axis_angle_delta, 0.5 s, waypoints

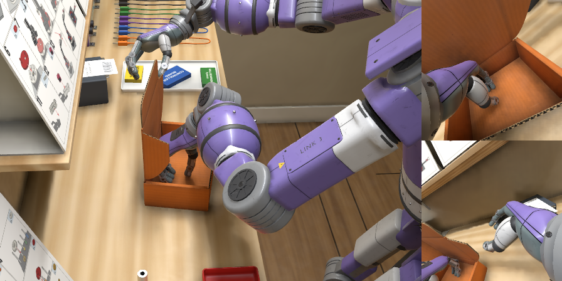R 608 -174 148, -14 86 -49, 99 16 0, 43, tips 15 18 124, 21 76 126, 4 76 126, -12 77 122. L 474 6 19, -11 -3 -99, -98 -17 11, 20, tips 15 -29 125, 21 -64 125, 4 -64 125, -13 -65 121. Base. Camera 176 978 909, 18 -76 -62, -97 -26 4

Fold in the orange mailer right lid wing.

right position: 1.3 0.4 -0.3; rotation: -0.74 0.01 -0.67 0.6; gripper: 4.3; thumb: 0.0 0.0 0.0
left position: -0.8 0.0 -1.4; rotation: 0.19 0.95 -0.23 1.4; gripper: 2.1; thumb: 0.0 -0.1 0.0; index: 0.1 -0.3 0.2; middle: 0.0 -0.1 0.1; ring: 0.0 -0.1 0.0
base: 0.0 0.0 0.0
